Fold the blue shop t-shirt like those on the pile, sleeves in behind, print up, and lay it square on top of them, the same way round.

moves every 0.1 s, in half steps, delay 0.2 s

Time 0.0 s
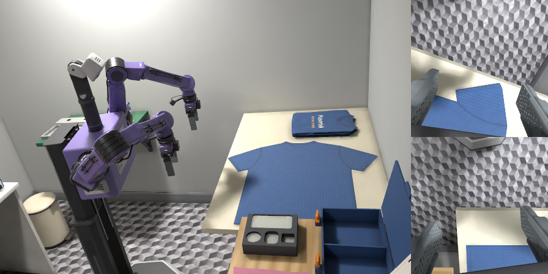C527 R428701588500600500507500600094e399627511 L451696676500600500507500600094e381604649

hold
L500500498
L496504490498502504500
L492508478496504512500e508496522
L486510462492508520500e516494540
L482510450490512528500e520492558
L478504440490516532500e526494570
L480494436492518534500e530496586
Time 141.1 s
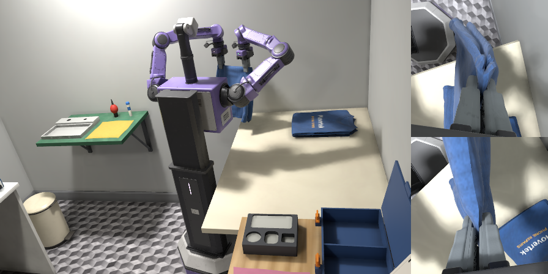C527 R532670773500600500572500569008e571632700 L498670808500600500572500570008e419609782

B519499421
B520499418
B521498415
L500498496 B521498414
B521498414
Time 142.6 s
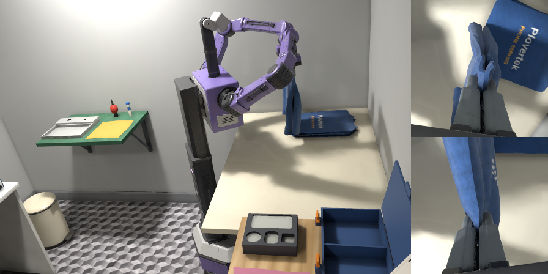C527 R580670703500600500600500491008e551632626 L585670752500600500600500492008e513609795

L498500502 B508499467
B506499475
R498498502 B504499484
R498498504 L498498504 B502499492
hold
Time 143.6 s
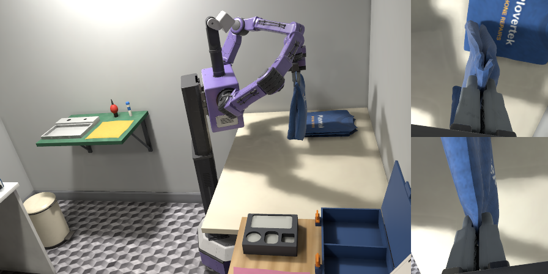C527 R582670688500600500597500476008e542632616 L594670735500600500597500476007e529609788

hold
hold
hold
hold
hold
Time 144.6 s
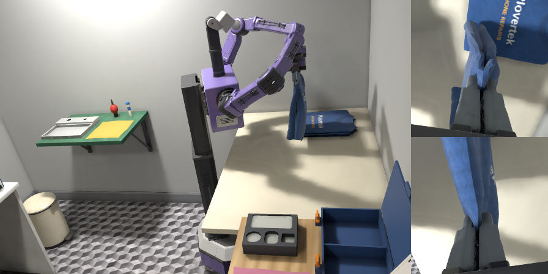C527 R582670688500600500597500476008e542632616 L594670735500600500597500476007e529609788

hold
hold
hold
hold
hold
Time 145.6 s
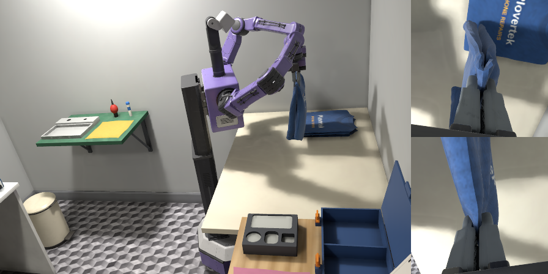C527 R582670688500600500597500476008e542632616 L594670735500600500597500476007e529609788

hold
hold
hold
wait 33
R508498506500500498500 L510500510500502498500
R518498514498502496500 L520500518500502494500
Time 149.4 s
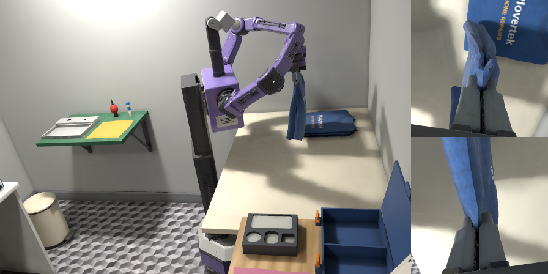C527 R582670688500600500597500476008e542632616 L594670735500600500597500476007e529609788

R528498522498502492500 L530500526498502492500
R534500526498502490500 L534500530498500490500
R538500530498500490500 L538500532498500490500
R542498530498500490500 L542500530498500488500
R546498532496500488500 L544500532498500488500
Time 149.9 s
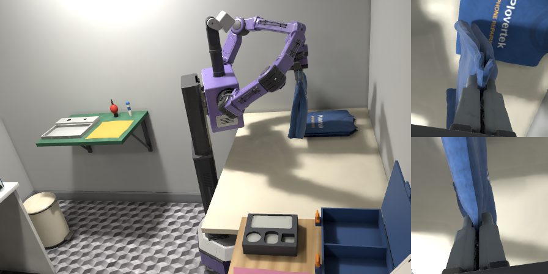C527 R587670691505600499597495475008e544631619 L600670740505600499597495476007e530610791

R548500534496500486500 L548500534498500486500
R552500536496500486500 L552500536498500486500
R554500536498500484500 L556498536496500484500
R558500536498500484500 L558498536496500484500
R560500534496500482500 L560500536496500482500
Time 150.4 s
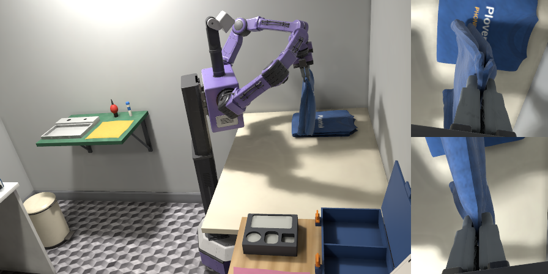C527 R597670698513599496596487476008e549629628 L609670746513599497596487476007e532611794

R562500534496500482500 L562500536496500482500
R564498534496500480500 L564500534496500482500
R566498532496500480500 L566498534496500480500
R568500530496500480500 L566498532496500480500
R568500528496500480500 L566500530496500480500
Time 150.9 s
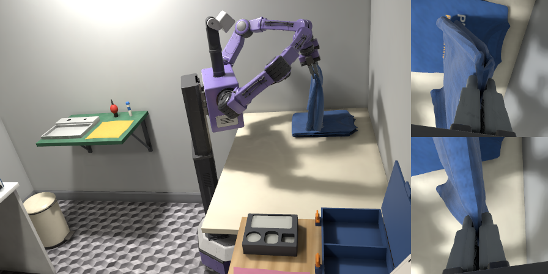C527 R612670706526596493593473477008e553628638 L624670755526596493593473477007e535615798

R568500526496500478500 L568500526496500480500
R570500524496500478500 L568502524496500478500
R570500520496500478500 L568500522496500478500
R568500518496500478500 L566500518496500478500
R566500516496500478500 L566500516496500478500
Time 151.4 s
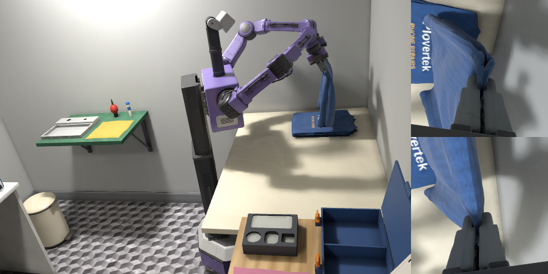C527 R628671712540591490588458478008e557630649 L640671761540591490588458478007e540619799

R566500512496500478500 L566500512496500478500
R566500508496500480500 L564500508494500478500
R566500504494500480500 L562500504494500480500
R562502502494498480500 L562500502496500480500e526530496
R560500500496498478500 L560500500496498480500
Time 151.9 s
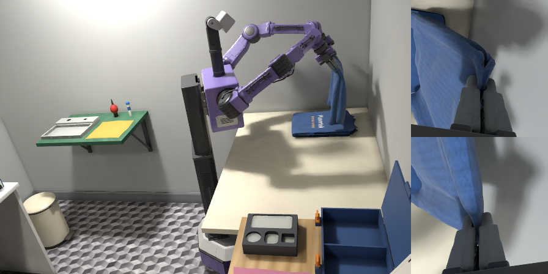C527 R643671715554583487581445480008e560633657 L655671764554583486581444480007e545624799

R558500496496500480500 L558502500496498480500
R556500494496500480500 L554500496496500480500
R552502494496500482500 L552502494496500482500
R550502492496500482500 L548500492496500482500
R548500492496500482500 L546502492496500482500
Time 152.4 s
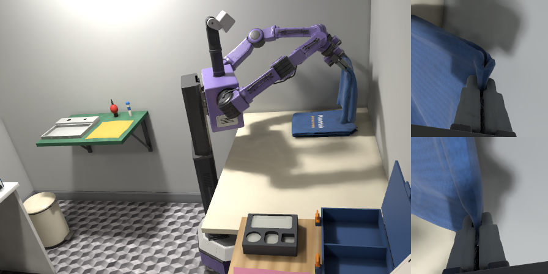C527 R655671715564575484573434482008e562637663 L667672763564575484573434482007e551631797

R544502490496500484500 L544502490496500484500
R540500490498500484500 L542502490496500484500
R536502490498500486500 L538500492498498486500
R534500490498500488500 L534500492498498486500
R532500492498500488500 L532500492498500488500
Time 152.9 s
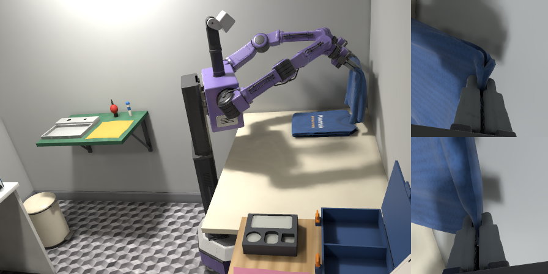C527 R666672713574565482563424484008e564641666 L678672761573565481563424484007e556638793

R528500492498500490500 L528500492498500488500
R526502494498500490500 L526502494498500490500
R522500494498500492500 L522502496498500492500
R514500496498500494500
hold
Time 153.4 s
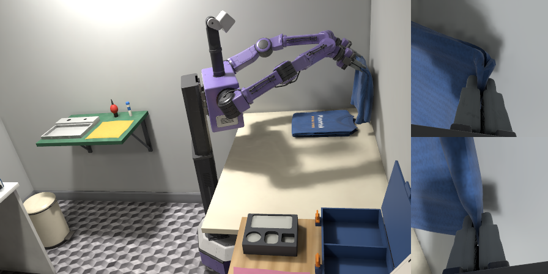C527 R673673711578559481557419486008e566644668 L685673760579559481557419486007e559644788

L500498500
hold
R498498500
L500498500500498498500
hold
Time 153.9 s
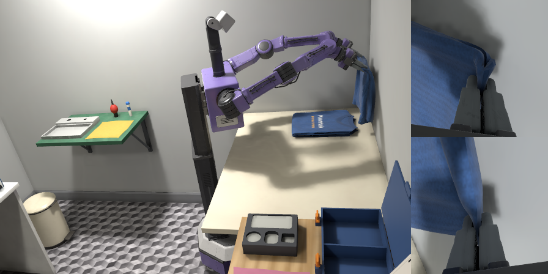C527 R675673711579558480556418486008e566645669 L686673759579558480556418486007e560647787

hold
hold
hold
hold
hold
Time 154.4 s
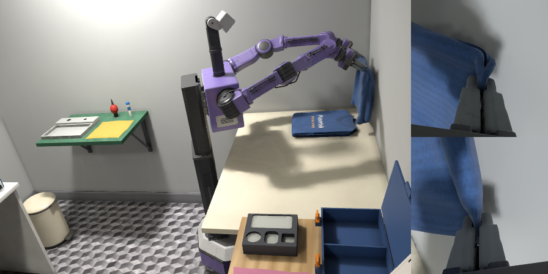C527 R675673711579558480556418486008e566645669 L686673759580557481556418487007e560646787

L500496500
hold
L500498500
hold
hold
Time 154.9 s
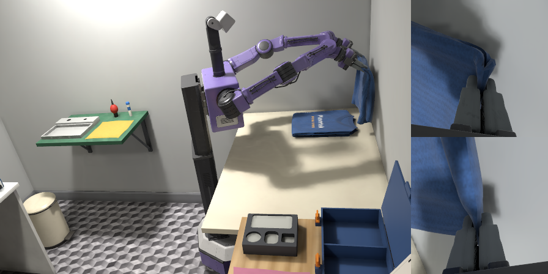C527 R675673711579558480556418486008e566645669 L686672759580557481556418487007e560646787

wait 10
Le500496492
hold
hold
hold
hold
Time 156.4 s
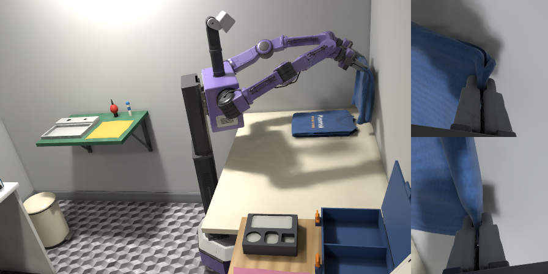C527 R675673711579558480556418486008e566646669 L686673759580557481556418487007e560646786

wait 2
R496506500 L496506500500500500500
R494514500 L494514502
R492522502500498500500 L492520502500502502500
R492526502 L492524502
R492528502500500502500 L492528502500500502500
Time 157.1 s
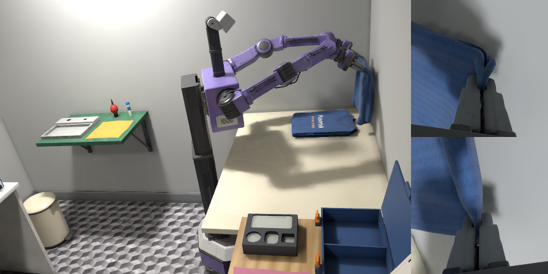C527 R674674711579558480556418486008e566645668 L686674759580558481556418486007e560645786

R490530502500500502500 L490530502500500502500
R484528504502500504500 L484528504502500504500
R478526504502500506500 L478524506502500506500
R470520506502500510500 L470522506502500508500
R464518508502500510500 L464520508502500510500
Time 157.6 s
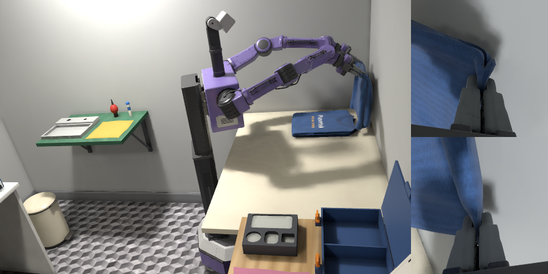C527 R672681712578559481558419486008e566646666 L683681760578560481558420486007e559643789

R460518508502500512500 L460518510502500512500
R456522508504500512500 L458520510504500514500
R456524510504500514500 L456524510504500514500
R456526510504500514500 L454526510504500514500
R454526510502500514500 L454526510504500514500
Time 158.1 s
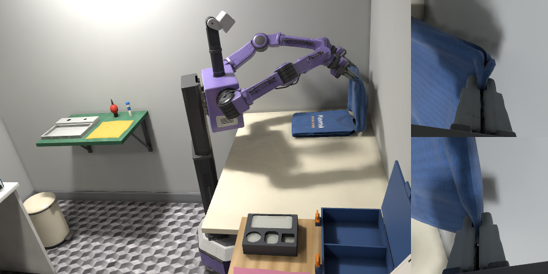C527 R663686714573566483564425485008e566645662 L675686762572567482565425484007e556637793

R452528510502500516500 L452528512504500516500
R450528510502500516500 L450530512504500516500
R450532510504500516500 L450530512504500516500
R450534510504500516500 L450534512504500516500
R450536510504502516500 L450534512504500516500
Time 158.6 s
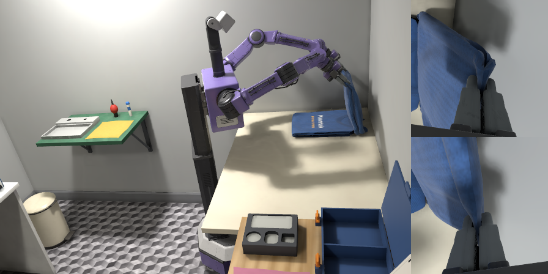C527 R653692716565575485573433483008e565643659 L665692765565575484572433482007e551631796

R450536512504502516500 L448536512504500516500
R448538512504500516500e506512488 L448536512504500518500
R448538512504500516500 L448538512504500518500
R448540510504500516500 L448540512504500518500
R450540510504500516500 L448542510504500516500
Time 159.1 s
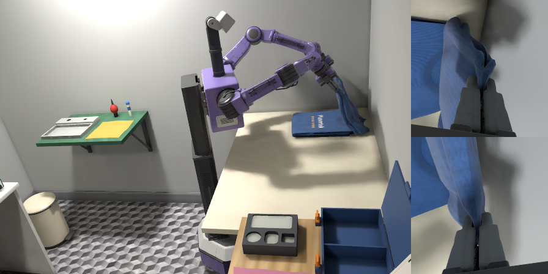C527 R642700719555582487580443481008e566644657 L653700767555582487580443480007e548628799

R448542510502500516500 L448542512504500516500
R448542512502500514500 L450542512502500514500
R448544512502500512500 L450542512502500512500
R452544512502500510500 L450544512502500510500
R452544510502500510500 L450544510502500510500
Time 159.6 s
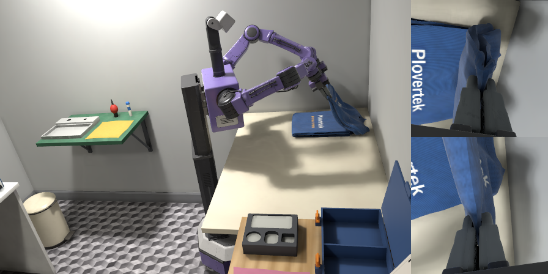C527 R631709721547588489585452480008e567646654 L643708770546588489586453479007e546625801

R452544510502500510500 L452544512502500510500
R454544510502500510500 L454544510502500510500
R456546510502500508500 L454544510502500508500
R456546508502500508500 L456546510502500508500
R458544508502500508500 L458544510502500508500
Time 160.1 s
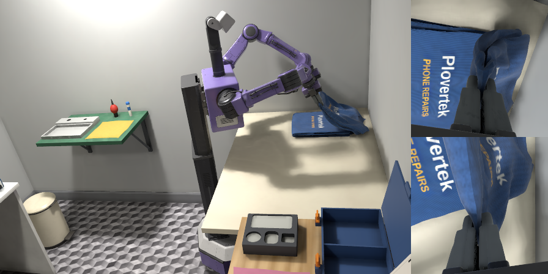C527 R620720724539591490589460479008e568650654 L631720773539592490589460478007e544624803

R458544508502500508500 L460544510504500508500
R462544508502500508500 L460544508502500508500
R462544508502500508500 L462544508502500508500
R464544508502500508500 L464544508502500506500
R466542508502500506500 L468542508502500506500
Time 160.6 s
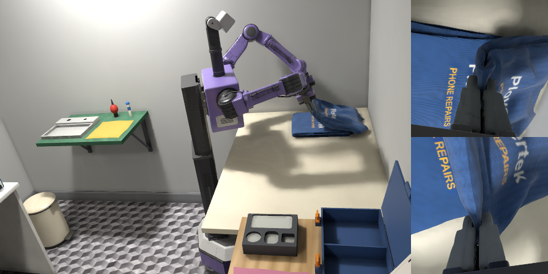C527 R611730726534594492591465478008e569654654 L622730775534594491591465478007e544624802

R470542506502500506500 L468542508502500506500
R472540506 L470540508502500506500
R472540506500500506500 L472538506502500506500
R474538506 L476536506
R478536504500500506500 L478536506500500504500
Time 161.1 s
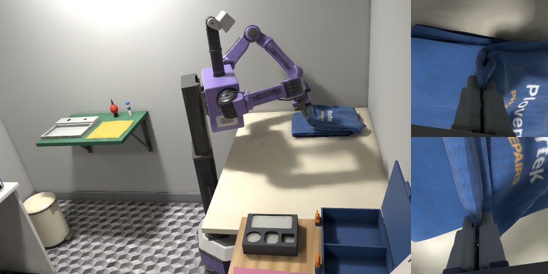C527 R604739728531595493592469478008e570659654 L616739777530595493592469477007e545625801

R480534504502500504500 L478534504500500504500
R482530504502500504500 L480532504502500504500
R482530504 L482530504502500504500
R482524502500500504500 L482524504502500504500
R480518504500500504500 L482518504500500504500
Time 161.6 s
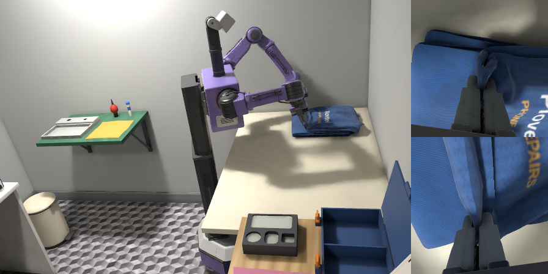C527 R599748729527596494593472477008e571663656 L610747778527596493593472477007e548627800

R478510504502500504500 L478510506500500504500
R476506504502500504500 L478506506502500504500
R484504502 L484502504502500504500
R490504502500500504500
hold
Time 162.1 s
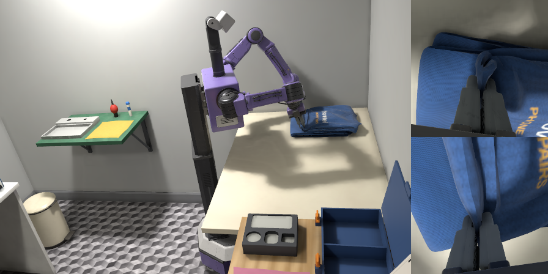C527 R595751730526597494594474477009e571665656 L606750779525597494594475477007e548628799

hold
hold
hold
hold
hold
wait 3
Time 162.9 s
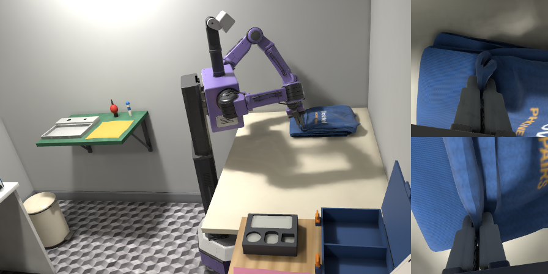C527 R594751730525597494594475477009e571665656 L606750779524597494594475477007e548628799

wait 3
R496502500498500500500 L498502502500500500500
R494500502498500498500 L496502502500498498500
R492500502496500494500 L494502502
R490500502498500492500 L492500502
R490502502498500490500 L492500502500500500500
R492502502498500492510 L492500502500500502510
R494500502498500494509 L492500502
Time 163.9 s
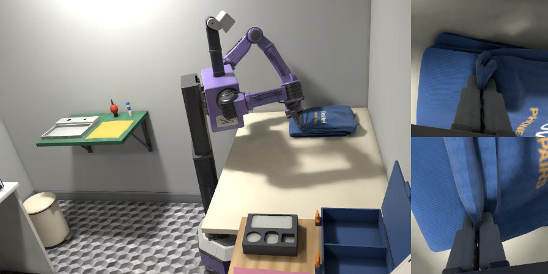C527 R593750731529595493593470477008e571664658 L605750779525597494594474477007e548627798

R492498502498500498513 L494498500500500500506
R492496500 L494498500
R492498500500500500512 L494498500500500500506
R494498500 L492498502
R494498502 L492498502
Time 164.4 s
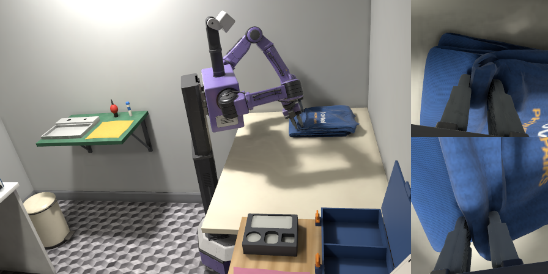C527 R591750731532594492592467478030e571663659 L603750780525597494594474477030e547626798

R490496504 L488496504
R484496504500500502500 L484496504
R482494504 L482496504
R480494504500500504500 L482496504
R482494504 L482494502
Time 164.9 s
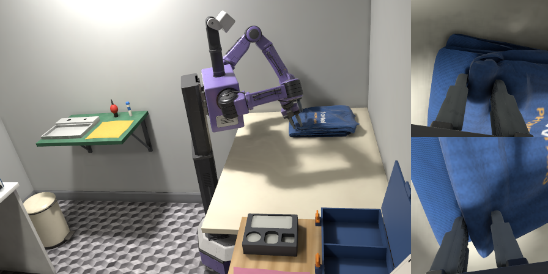C527 R589750732532594492592467478030e571663660 L601750780525597494594475477030e546625798

R482496504502500504500 L482494504
R482496504 L482496504
R482494504500500504510 L482494504500500500510
R482482504500500504500 L482482504
R482470504502500506510 L482470504500500500510
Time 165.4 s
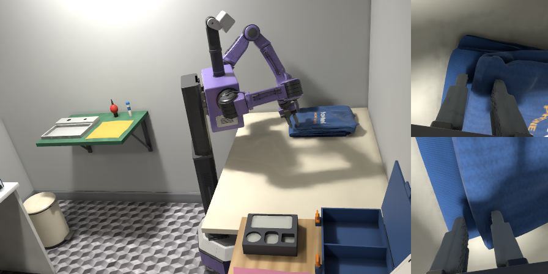C527 R585749733530595493593469477030e571663660 L597749781525597494594475477032e544622797

R484460502502500508500 L484460504
R486458502502500508511 L486458502500500500511
R498456500502500508500 L496458500500500502500
R508456498502500506511 L508456498500500504511
R518456496500500504500 L518456496
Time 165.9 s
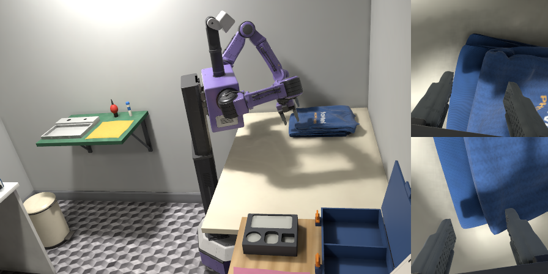C527 R581741733525597494594474477061e570660658 L593741782525597494594474477061e538617799

R522456496500500504511 L522456494500500504511
R522456496500500504500 L522456494502500504500
R522456494500500504511 L520454496502500504511
R520456496500500504500 L520454494502500504500
R518458496502500504500 L520458496500500504500
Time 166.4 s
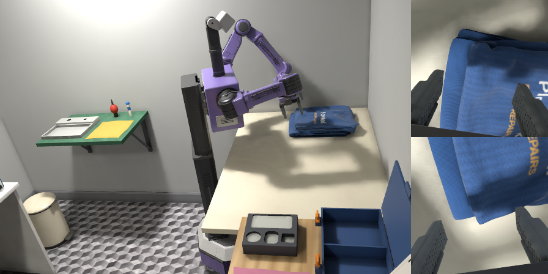C527 R585731733521598494595478477093e569655655 L597731781522597495595477477093e533615805

R512470498 L514472496
hold
hold
hold
hold
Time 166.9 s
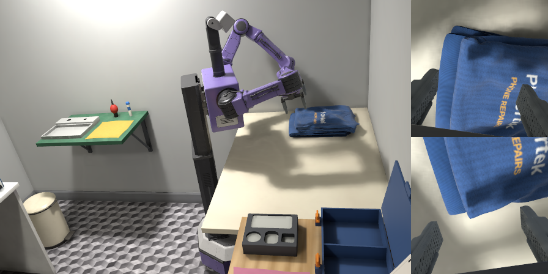C527 R588725732519598495595480477094e568652653 L600725780520598495595479477094e531615807

R500500500
hold
L500502500
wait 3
R498494500498492502500
R498488502498486502500
R496482504498480502500
R496480504498478502500
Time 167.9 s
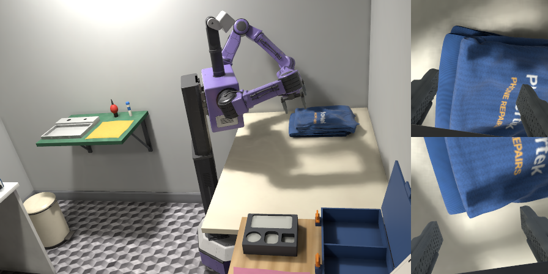C527 R588724732519598495596480478094e568652653 L600725780520598495595479477094e531615807

R494478504498474502500
R494476504498472504500
R494474504498470504500
R494472504498468504500
R492470506498464504500
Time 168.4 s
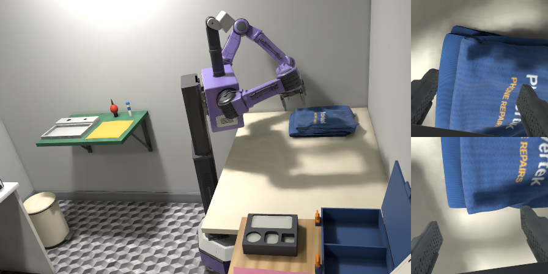C527 R587719733518598497598482498094e567649653 L600725780520598495595479477094e531615807

R492470506498464504500
R492468506496462504500
R492466506496462504500
R490466506496460504500
R490464506496458504500
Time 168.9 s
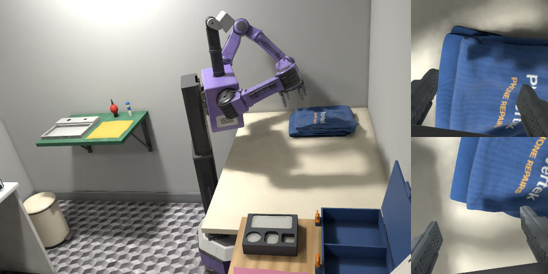C527 R586713734515599500595486526094e566645652 L600725780520598495595479477094e531615807

R492464506496458506500
R492464506498458506500
R492464506498458506500
R490464506496456504500
R490464506496456504500
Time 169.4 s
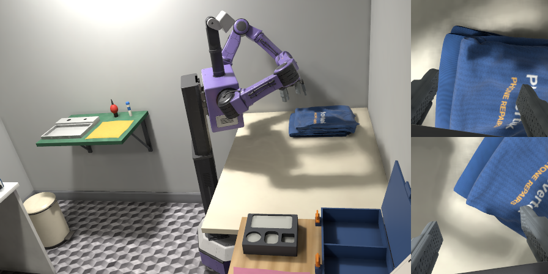C527 R584704736511599502582490556094e564641652 L600725780520598495595479477094e531615807

R490464506496458504500
R490464506498460506500
R492466504496460506500
R492466504498460504500
R492468504496462504500
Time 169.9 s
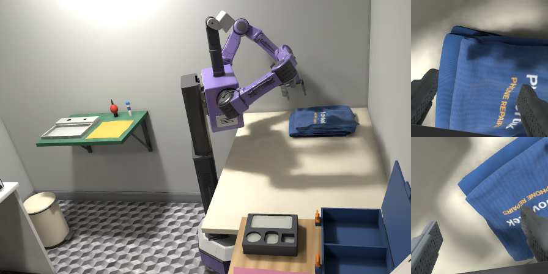C527 R581696737507600502560494580094e563638653 L600725780520598495595479477094e531615807

R492468506498464504500
R492470506496466504500
R492474504498468504500
R494474504498470504500
R494476502498472504500
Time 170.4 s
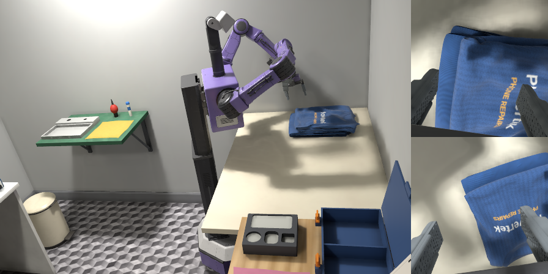C527 R580689738503600501534498594094e561634655 L600725780520598495595479477094e531615807

R496478502498474502500
R496482502498478502500
R496484502498482502500
R496488502498488502500
hold
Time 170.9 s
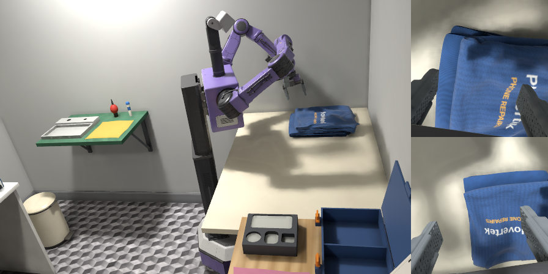C527 R579684739500600500514500599094e560632657 L600725780520598495595479477094e531615807

hold
hold
R502508498500506500500 L498502500
R502516498500514500496 L498504500500500502496
R504524498502520498500 L500506500
R506528498502524498497 L500508498500500502497
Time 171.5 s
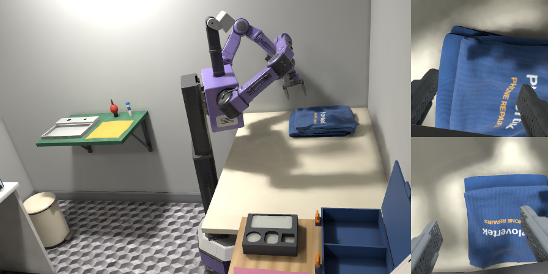C527 R578683739500600499511501599094e559631658 L600725780520598495595479477094e531615807

R506530496502526498500 L500508498502500502500
R506532496500528500496 L500508498502500502496
R506534496500530500500 L500508500
R508538496500532500497 L500510500500500504497
R508540496502534498500 L498510500
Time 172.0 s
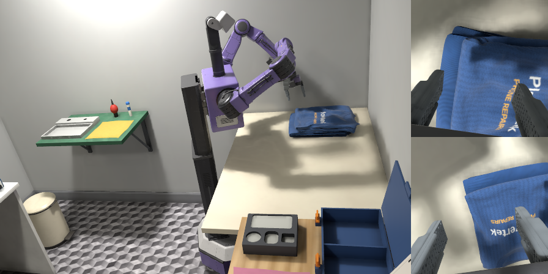C527 R579690738501600500529500596083e561634656 L600727780518598496595481477083e533615806

R508542496502536498496 L500510500500500504496
R508544494502538498500 L500510500
R508544494500540498495 L500512500502500504495
R508546494500542498500 L498512500
R508548496502542498496 L498512500502500504496
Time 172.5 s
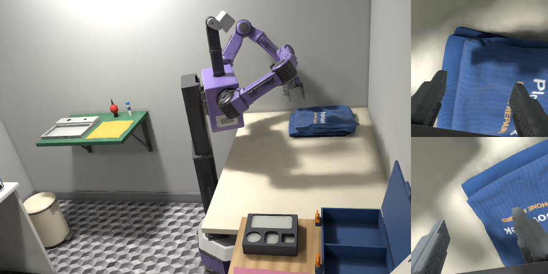C527 R581698738501600501551499586076e563639655 L600729780516599496596483477076e535617806

R508548494502542498500 L498512500
R508548494502542498496 L500512500500500504496
R510548494502542498500e512532496 L500512500
R510550494502544500495 L500514500500500504496
R510550494502544498500 L500514500
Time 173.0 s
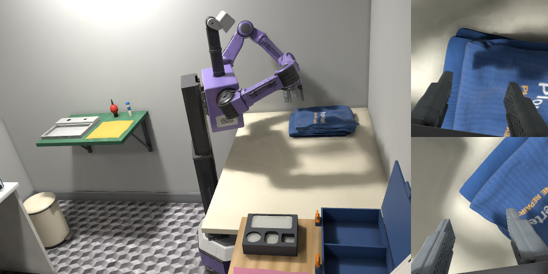C527 R583709736503600501578497562063e566644654 L600732780513599497596486477063e537618805

R510548494500542498496 L500512498502500504496
R508548494500540498500 L498512498
R508546494500540498497 L498512500502502504496
R508544494502540498500 L498512500
R508542496502538498496 L500510500500500504496
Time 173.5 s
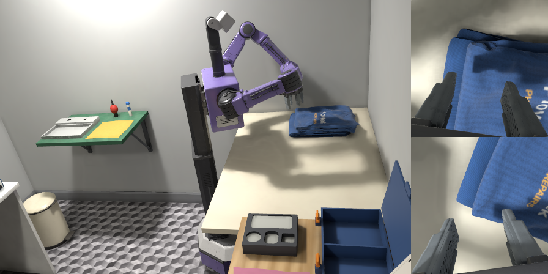C527 R585721735504600500594496533054e568651654 L600735780511599498597489477055e539620804

R508542496502536498500 L500510500
R508540494502534498497 L500510500500500504500
R506536496502532500500 L500510500
R506534496500530500500 L500508500502500502495
R506532496500528500500 L500506498502500502500
